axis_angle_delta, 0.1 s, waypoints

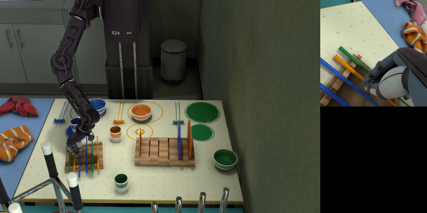R 521 -183 66, -2 12 -99, 18 -98 -12, 0, tips 13 37 104, 20 45 105, 5 45 104, -8 35 51, -18 34 46. Base. Camera 1623 184 1177, -79 0 -61, -1 100 1

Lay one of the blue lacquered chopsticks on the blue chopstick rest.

position: 0.0 0.0 -0.4; thumb: 0.0 0.2 -0.1; index: 0.0 -0.2 0.0; middle: 0.0 -0.1 0.0; ring: 0.0 -0.1 0.1; little: 0.0 0.0 0.0
base: 0.0 0.0 0.0
